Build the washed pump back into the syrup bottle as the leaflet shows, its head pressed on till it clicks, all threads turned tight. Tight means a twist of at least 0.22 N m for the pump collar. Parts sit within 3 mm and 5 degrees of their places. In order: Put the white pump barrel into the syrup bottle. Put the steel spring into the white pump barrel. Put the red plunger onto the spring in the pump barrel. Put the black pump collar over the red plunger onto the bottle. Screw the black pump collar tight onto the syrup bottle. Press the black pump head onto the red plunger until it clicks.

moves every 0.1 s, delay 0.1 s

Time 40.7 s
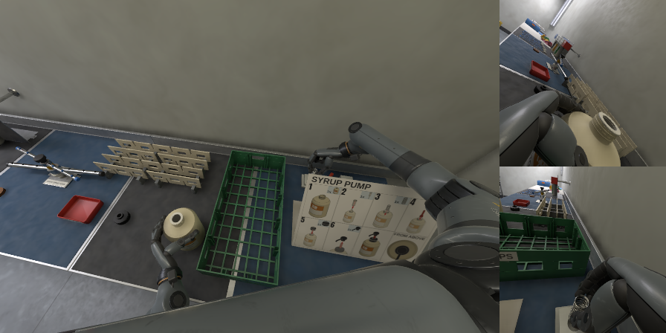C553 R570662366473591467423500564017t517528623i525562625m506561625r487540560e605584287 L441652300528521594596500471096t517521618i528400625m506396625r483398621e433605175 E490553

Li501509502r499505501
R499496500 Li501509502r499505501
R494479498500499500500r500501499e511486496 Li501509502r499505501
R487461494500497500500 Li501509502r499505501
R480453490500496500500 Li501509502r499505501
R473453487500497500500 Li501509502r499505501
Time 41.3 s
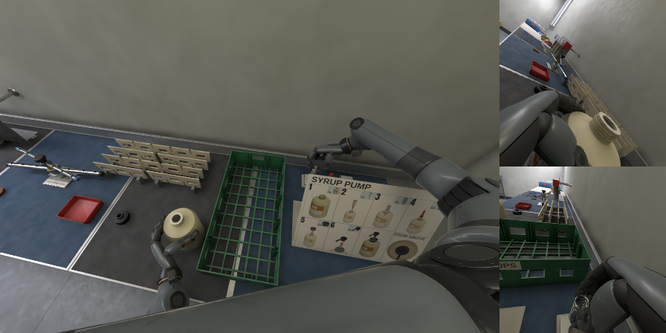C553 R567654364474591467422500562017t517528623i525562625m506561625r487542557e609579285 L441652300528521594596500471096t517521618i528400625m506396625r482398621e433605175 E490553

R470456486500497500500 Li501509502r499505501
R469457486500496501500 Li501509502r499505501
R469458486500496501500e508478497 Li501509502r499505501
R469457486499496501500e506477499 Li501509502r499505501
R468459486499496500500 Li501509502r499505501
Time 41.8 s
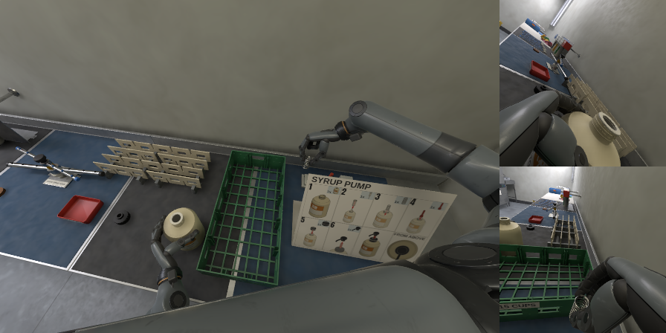C553 R552630357476591466418500557017t517528623i525562625m506561625r487542557e616566281 L441652300528521594596500471096t517521618i528400625m506396625r482398621e433605175 E490553

R467460485500496500500 Li501509502r499505501
R465463483500497501500 Li501509502r499505501
R462466482500497501500 Li501509502r499505501
R459471481499496500500 Li501509502r499505501
R456474481499496500500 Li501509502r499505501
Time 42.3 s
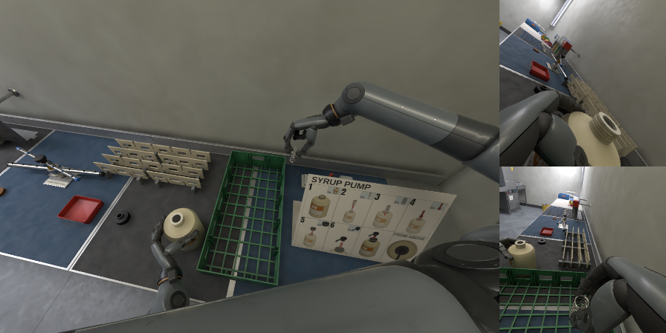C553 R534610348479591464414500552017t517528623i525562625m506561625r487542557e617559282 L441653300528521594596500471096t517521618i528400625m506396625r482398621e433605175 E490553

R454479479500497501500 Li501509502r499505501
R454483478500497501500 Li501509502r499505501
R453485477500496501500e487504519 Li501509502r499505501
R452486478500496500500 Li501509502r499505501
R451488478500497500500 Li501510502r499505501
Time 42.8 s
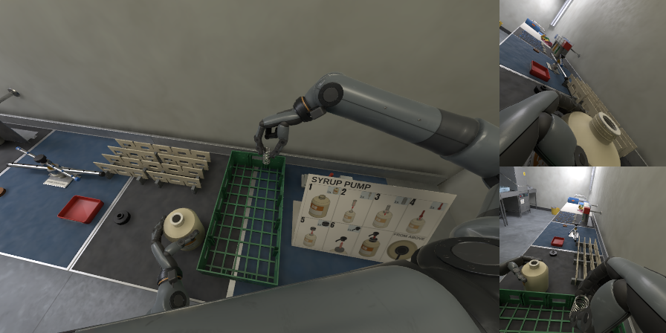C553 R510598336481591462411500545017t517528623i525562625m506561625r487542557e612560290 L441652300528521594596500471096t517521618i528400625m506396625r482398621e433605175 E490553

R451489477500497501500 Li501510502r499505501
R452494477500496501500 Li501509502r499505501
R452499477500496500500 Lt499492503i501509502r499505501
R452506477500497500500 Li501509502r499505501
R452512477500497501500 Li501509502r499505501
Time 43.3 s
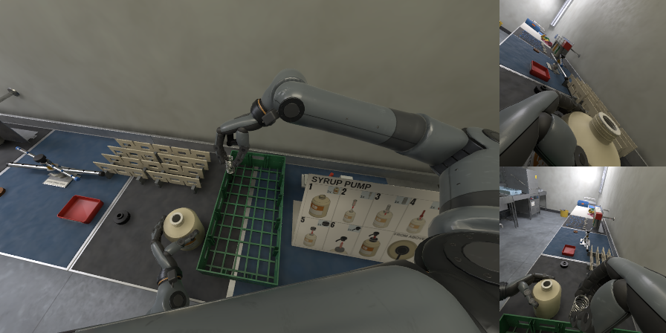C553 R484594324484591461408501539017t517528623i525562625m506561625r487542557e598565304 L441652300528521594596500471096t517521618i528400625m506396625r483398621e433605175 E490553

R455519479500497501500 Li501509501r499505501
R457525480500497501500 Li501509501r499505501
R459530480500496500500 Li501509501r499505501
R461533481501497500500e466517507 Lt498491502i501508502r499505501
R462535483501497501500 Li501508502r499505501
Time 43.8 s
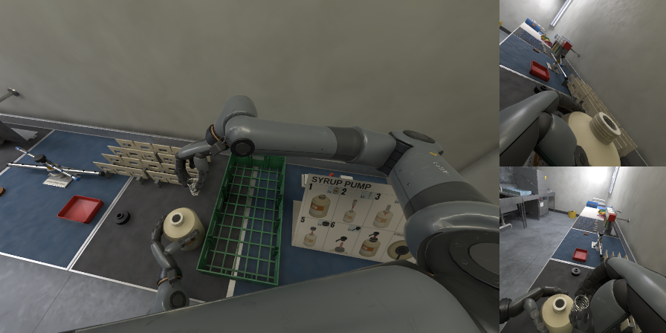C553 R460605311487590459406501533017t517528623i525562625m506561625r487542557e579575312 L441652300528521594596500471096t518521618i528401625m506396625r483398621e433605175 E490553

R464537484500497501500 Li501508502r499505501
R471540486 Li501509502r499505501
R480540490 Li501509502r499505501
R490526495 Li501509502r499505501
R498511499 Li501509502r499505501
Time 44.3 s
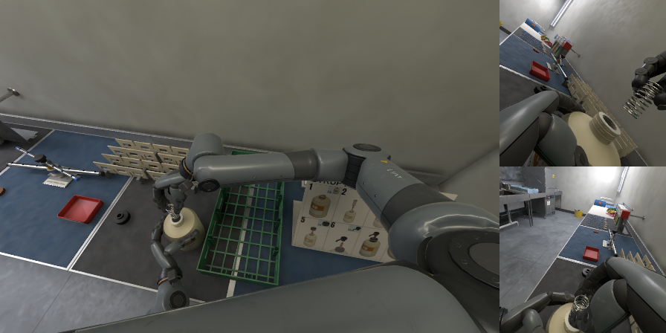C553 R443625303488591459404501529017t517528623i525562625m506561625r487542557e563585311 L441652300528521594596500471096t518520618i528400625m506396625r483399621e433605175 E490553

Li501509502r499505501
Lt497492503i501509502r499505501
Li501509502r499505501
Li501509502r499505501
R499501501501500500500 Li501508501r499505501
R499503501503500501500 Li501509501r499505501
